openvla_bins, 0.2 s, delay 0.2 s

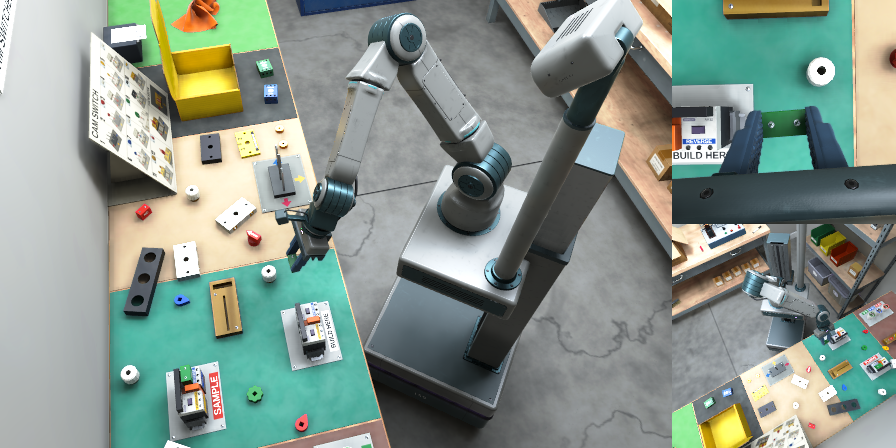R -97 82 1306, -42 62 67, -29 -79 54, 34. Base. Camera 1263, 0 -57 -82

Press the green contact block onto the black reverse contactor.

137 156 118 128 130 131 0 128 128 128
